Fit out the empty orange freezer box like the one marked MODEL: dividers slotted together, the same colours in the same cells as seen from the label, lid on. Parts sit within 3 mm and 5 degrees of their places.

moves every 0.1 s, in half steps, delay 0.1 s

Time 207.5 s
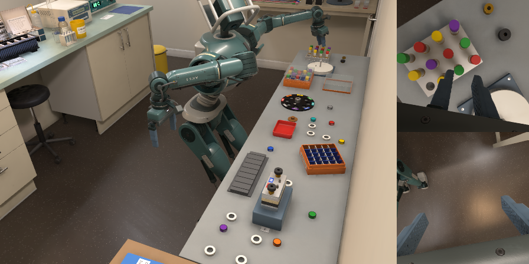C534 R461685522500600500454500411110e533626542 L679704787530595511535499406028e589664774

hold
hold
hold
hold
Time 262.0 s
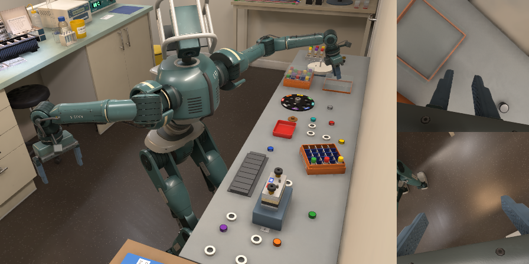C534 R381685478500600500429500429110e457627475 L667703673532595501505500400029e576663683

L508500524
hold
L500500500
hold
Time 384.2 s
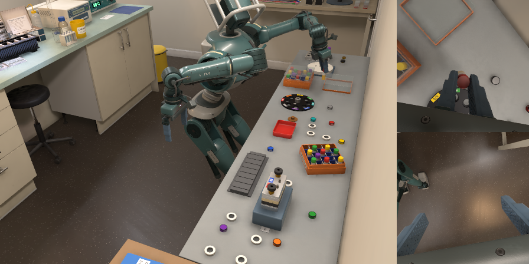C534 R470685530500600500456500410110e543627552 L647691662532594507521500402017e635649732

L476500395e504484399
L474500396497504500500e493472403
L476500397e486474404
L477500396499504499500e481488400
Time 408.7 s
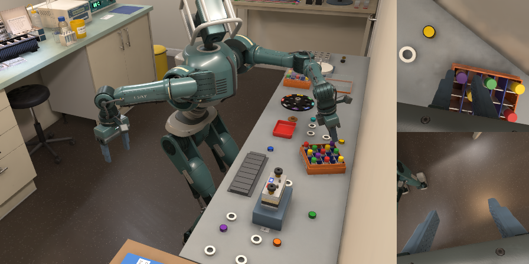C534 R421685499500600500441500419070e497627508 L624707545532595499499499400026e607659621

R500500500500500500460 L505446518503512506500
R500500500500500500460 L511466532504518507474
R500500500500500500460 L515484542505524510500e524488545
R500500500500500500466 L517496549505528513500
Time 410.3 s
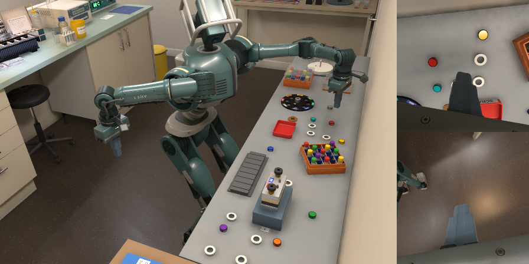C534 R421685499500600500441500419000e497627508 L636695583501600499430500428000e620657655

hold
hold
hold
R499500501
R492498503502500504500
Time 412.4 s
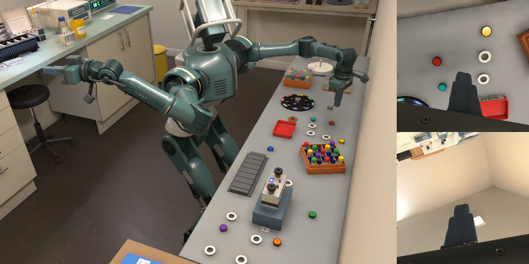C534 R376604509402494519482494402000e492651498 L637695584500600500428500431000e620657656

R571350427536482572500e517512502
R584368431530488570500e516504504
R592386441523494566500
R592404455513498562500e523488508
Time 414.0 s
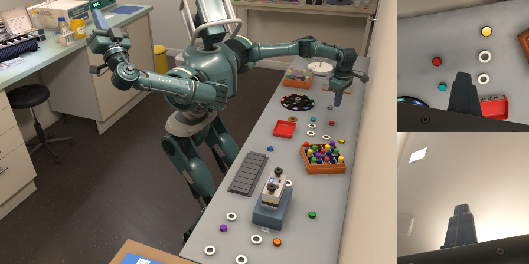C534 R423571516461442571432466435000e506636507 L637695584500600500428500431000e620656655

R517572532468526456500e506472517
R518570525470522456500e505480513
R519564518473518458500e502478513
R520558511476514461500e503480514
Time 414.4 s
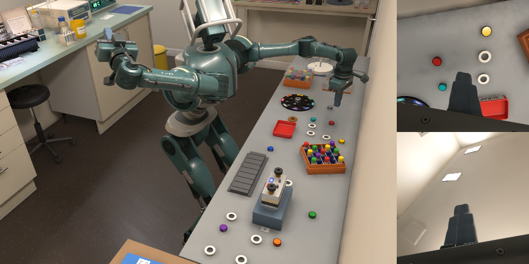C534 R426587523462474589413479456000e507630511 L637695584500600500428500431000e620656655

R519550507480510462500e503484511
R519540504483508468500
R516532501488506475500
R513524501491504480500
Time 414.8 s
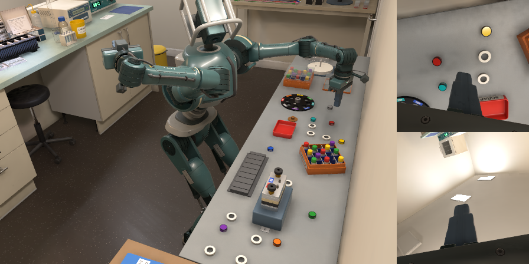C534 R431597524465497593407497465000e508626514 L637695584500600500428500431000e620656655

R508516500494504486500
hold
R500502500
R500500500500500500500
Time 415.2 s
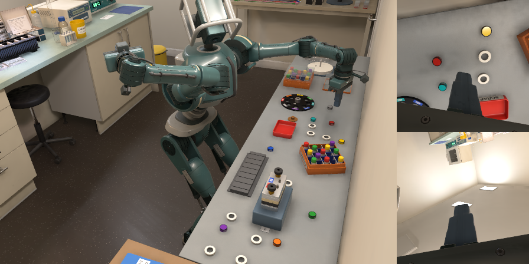C534 R432600524467503594406504467000e508624515 L637695584500600500428500431000e620656656

hold
R500500500
hold
R502498504500502503500
R504492507500504508500
R509484514502508513500
R513478521502512518500
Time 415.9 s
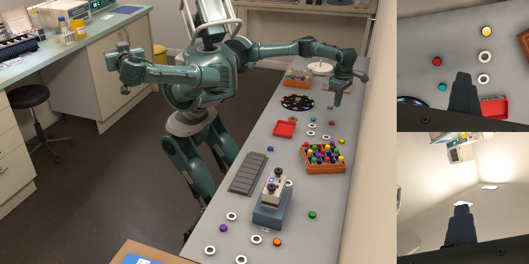C534 R433599525468502595405502468000e508625515 L637695584500600500428500431000e620656656

R519474526502516524500
R526468530502520530500e492520485
R536464534502522535500
R546460538504526542500
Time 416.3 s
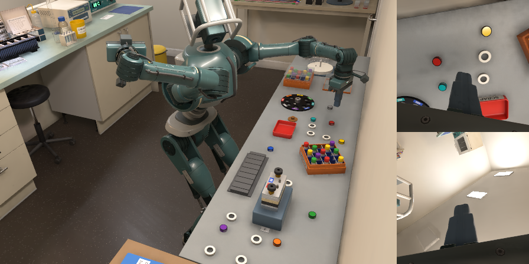C534 R437593530479496598403485479000e507628512 L637695584500600500428500431000e620657656

R559456539507530548500
R572456537509532552500
R587458536510534556500
R603462534512538560500
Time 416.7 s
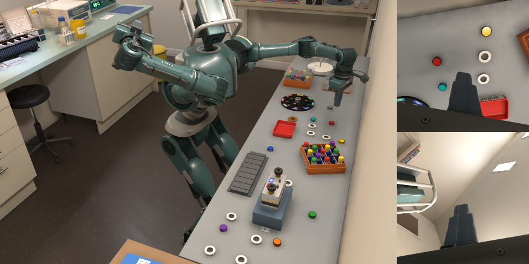C534 R449584539504488599412452498000e506632509 L637695584500600500428500431000e620657655

R617470528515540566500e484538476
R631480519516542570500e479542475
R643492508518544572500e480540478
R654508500521546572500e480540481
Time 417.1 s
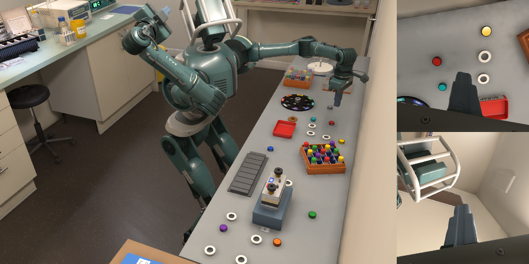C534 R475577545539489591448415512000e502640504 L637695584500600500428500431000e620656655

R661528489522550573500e477540481
R662546479522552573500e475540482
R654562480518550569500e477528487
R635572487509548563500e483514492
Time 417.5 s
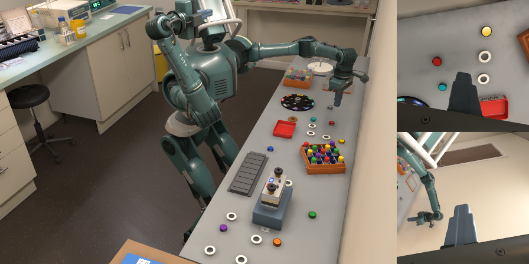C534 R509582543571507570505400505000e498648500 L637695584500600500428500431000e620656656

R613572497502544557500e484496496
R594568506499538551500e487486499
R580564515500534550500e496474504
R574560520507530551500e502470507
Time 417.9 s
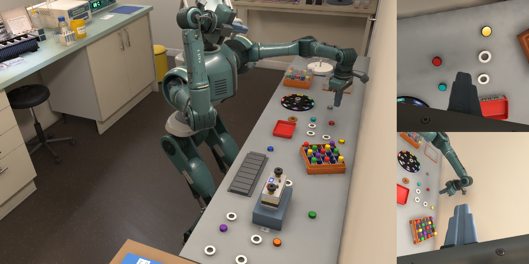C534 R536597542580539545547412492000e495649499 L637695584500600500428500431000e620656656

R572560526517530552500e503470508
R567560528524532550500e507472510
R562564525526536552500e509472511
R557568521524540550500e509474511
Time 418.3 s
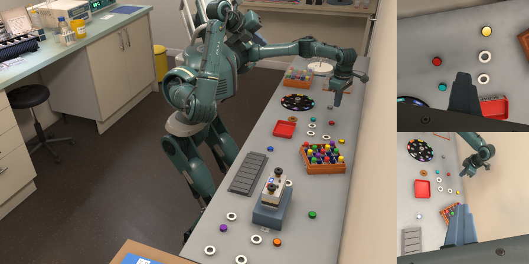C534 R552611547569564534572439469000e496643501 L637695584500600501428500431000e620656655

R551570513521542547500e509476511
R547572506520546546500e506474511
R542574499518550545500e506476511
R537574493514552541500e506478511
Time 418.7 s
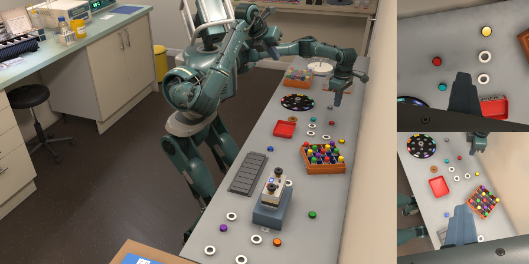C534 R563626550551582527573475437000e497637504 L637695584500600500428500431000e620656655

R529574486511552538500e506478511
R523570481508554535500e505480510
R519566477507554534500e503480511
R515564473505552530500e502480510
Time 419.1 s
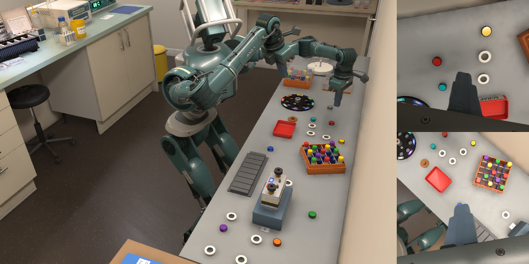C534 R571642547534592518545501411000e499633506 L637695584500600500428500431000e620656655

R510560469502552527500e500482508
R505556466499550524500e500484508
R502552466499548521500e499486507
R499544466498546517500e499486507
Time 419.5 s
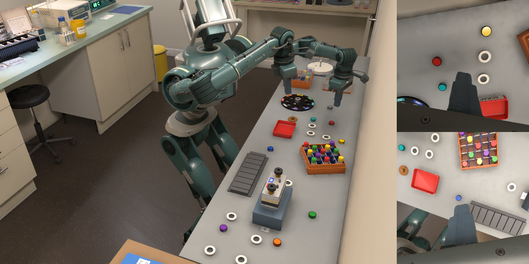C534 R573656540519598510507509401000e499629508 L637695584500600500428500431000e620656656

R496540466496542516500e499486507
R495536468498538514500e499488507
R495530470496534513500e499490507
R493526472496530510500e500490506
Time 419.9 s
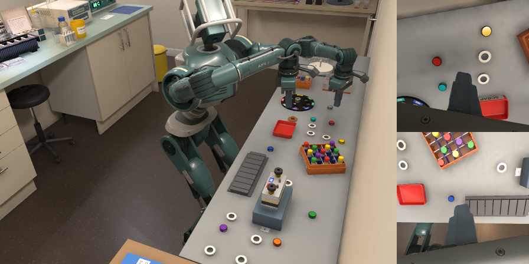C534 R573665533508600505473507404000e499626509 L637695584500600500428500431000e620656656

R494522475496526507500e499492504
R494516480497522506500e497494503
R495512485497516506500e500496503
R497510489497512503500e501496501
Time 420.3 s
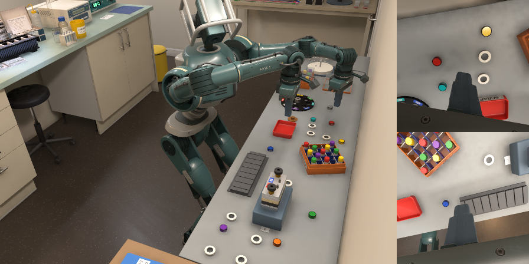C534 R571670528502600501454502411000e498624510 L637695584500600500428500431000e620657655

R498506493499506501500
hold
hold
hold
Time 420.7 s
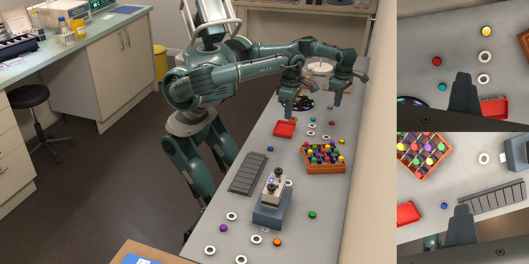C534 R571671526500600500449500414000e498624511 L637695584500600500428500431000e620656655

R507506507500502500500
R516514515500506500500
R533526529500508500500
R549536538500512500500
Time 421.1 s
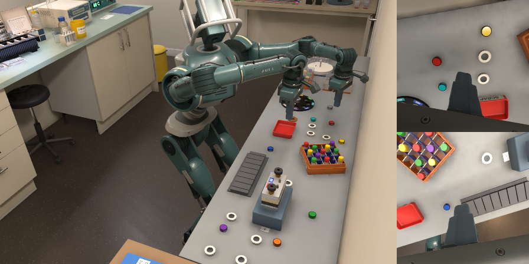C534 R573673528500600500446500416000e500624511 L637695584500600500428500431000e620656656

R562544550500514500500e566506532
R568550556500516500500e572510540
R571554559500518500500e575518543
R571552559499518499500e575524546
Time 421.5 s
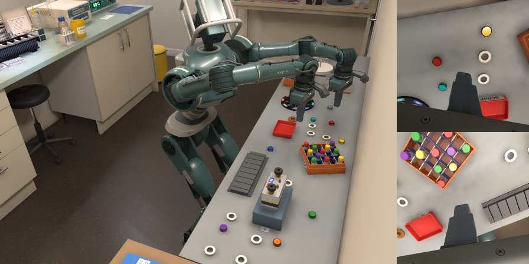C534 R587683539499600500437500422000e514626518 L637695584500600500428500431000e620656655

R565548553500514497500e566524546
R555540546501512499500 L500500500
R539528531500510500500
R523516519499506499500
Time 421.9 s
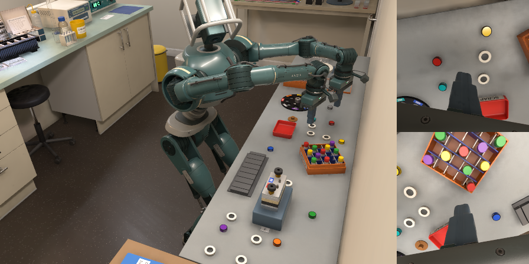C534 R601693550499600500429500429000e529632528 L637695584500600500428500431000e620656655

R509508508
hold
hold
hold
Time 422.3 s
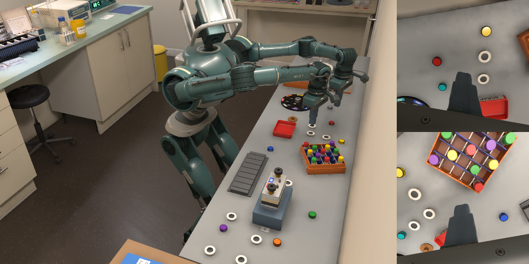C534 R603694552500600500428500431000e532633530 L637695584500600500428500431000e620656655

hold
B500502501
B500505503
B500509506
R501500501 B500513508
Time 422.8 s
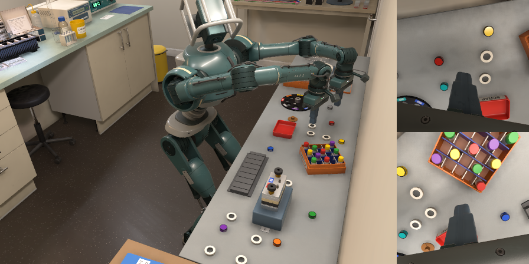C534 R604694553500600500428500430000e533633531 L638695586500600501428500430000e620656657

B499516510
B499519512
B499522514
B499525515
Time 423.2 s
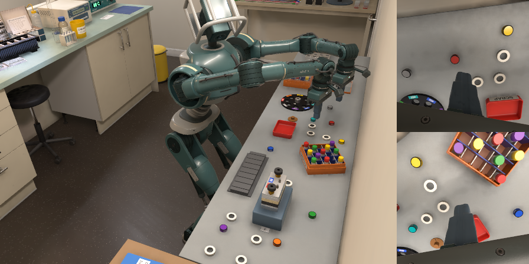C534 R610694563500600500431500428000e540633538 L643695597500600501431500428000e623656666

B499528517
B499530519
B499532520
B499534521
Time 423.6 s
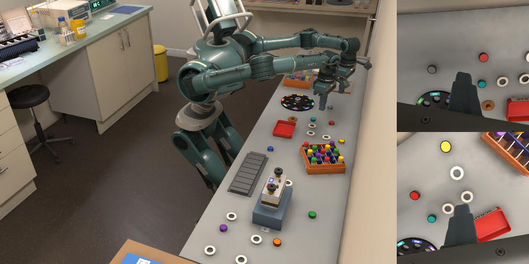C534 R621694580500600500435500424000e551633550 L652695615500600500435500424000e627656682

B499536522
B499537523
B498538523
B498538524
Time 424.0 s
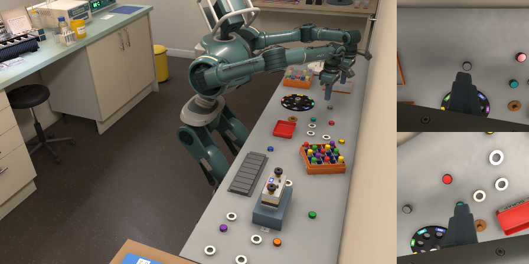C534 R633694602500600500440500420000e565633567 L661695639500600500440500420000e632656704

B498538524
B499538524
B499537523
B498536523
